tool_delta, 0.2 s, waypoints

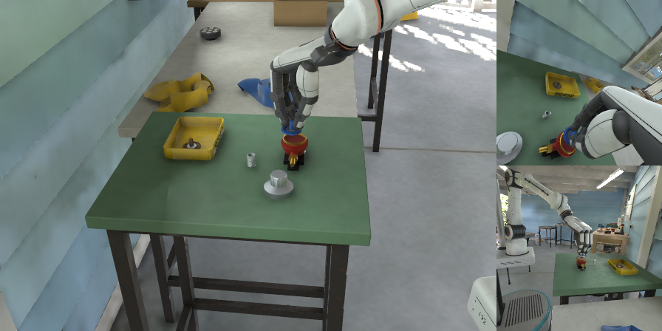R 74 502 955, -5 100 3, -70 -6 71, 2, tips 21 54 177, 30 80 179, 6 75 178, -18 72 172, -39 75 155. Camera 1458, -2 54 84, 100 4 0

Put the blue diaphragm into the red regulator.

R495498502500499500498t501503499i500496499m500500500r500500500l500500500
